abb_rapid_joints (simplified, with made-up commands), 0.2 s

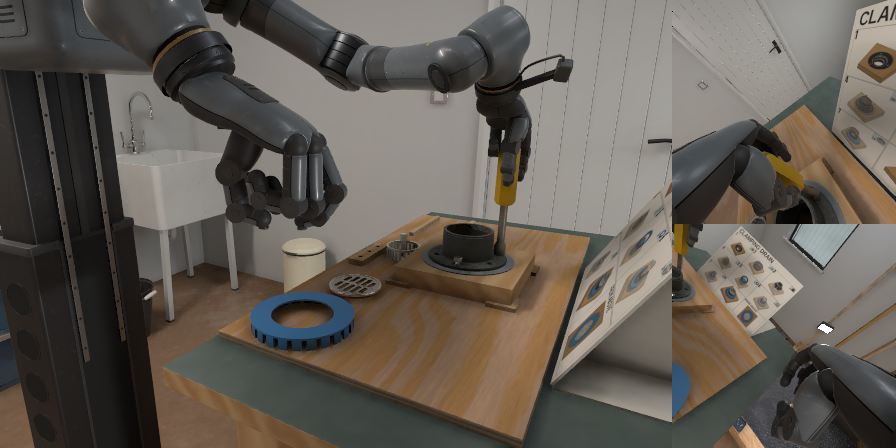R joints 80 86 -98 123 -131 41 -112, 482 -204 204, 1 0 -100, 99 16 1, 9, tips 17 29 107, 25 64 109, 6 44 75, -13 40 67. L joints 47 36 -51 82 28 -111 125, 631 260 193, 2 0 -100, -9 -100 0, 34, tips 17 -21 124, 26 -72 125, 6 -72 124, -13 -40 67. Torso joints 858. Base. Camera 691 -535 319, -41 87 -27, 91 42 0
T_ROB_R: MoveAbsJ [79.7,86.1,-98.2,123.0,-131.4,41.0,-112.3], v10, fine, tool0;
T_ROB_R: g_MoveTo 8.8;
T_ROB_R: Set_thumb [17.0,28.6,107.5];
T_ROB_R: Set_index [25.5,64.0,109.3];
T_ROB_R: Set_middle [5.6,43.9,75.0];
T_ROB_R: Set_ring [-13.1,40.4,66.8];
T_ROB_L: MoveAbsJ [47.0,36.3,-51.1,81.6,28.2,-110.7,124.9], v10, fine, tool0;
T_ROB_L: g_MoveTo 33.9;
T_ROB_L: Set_thumb [17.1,-21.5,123.5];
T_ROB_L: Set_index [25.8,-71.8,125.0];
T_ROB_L: Set_middle [5.6,-71.9,124.3];
T_ROB_L: Set_ring [-13.1,-40.1,66.5];
Set_torso [858.1];
Set_base [0.0,0.0,0.0];

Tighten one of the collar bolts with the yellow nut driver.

T_ROB_R: MoveAbsJ [79.7,86.1,-98.2,123.2,-131.5,41.2,-112.1], v10, fine, tool0;
T_ROB_R: g_MoveTo 8.9;
T_ROB_R: Set_thumb [16.9,28.6,107.4];
T_ROB_R: Set_index [25.6,64.1,109.5];
T_ROB_R: Set_middle [5.6,43.9,75.1];
T_ROB_R: Set_ring [-13.2,40.4,66.9];
T_ROB_L: MoveAbsJ [47.2,35.6,-50.8,80.6,28.5,-111.9,126.0], v20, fine, tool0;
T_ROB_L: g_MoveTo 34.0;
T_ROB_L: Set_thumb [17.5,-22.0,123.5];
T_ROB_L: Set_index [26.1,-71.9,125.0];
T_ROB_L: Set_ring [-13.3,-40.1,66.0];
Set_base [-0.1,0.0,0.0];
